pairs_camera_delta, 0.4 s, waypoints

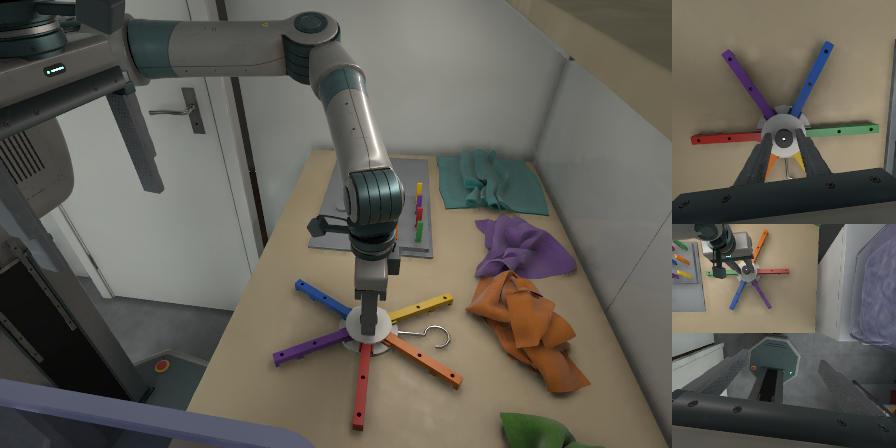R -246 -9 401, 2 79 62, -32 59 -74, 128. L 59 167 676, 3 79 61, 8 -61 79, 44. Base. Camera 592, -3 -79 -62

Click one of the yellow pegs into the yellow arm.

R: position x=+0 y=+1 z=+0 | L: position x=+1 y=-36 z=-14 rotation rx=-0.1 ry=-3.1 rz=-3.0 | base forward=+0 left=+0 turn_left=+0.0
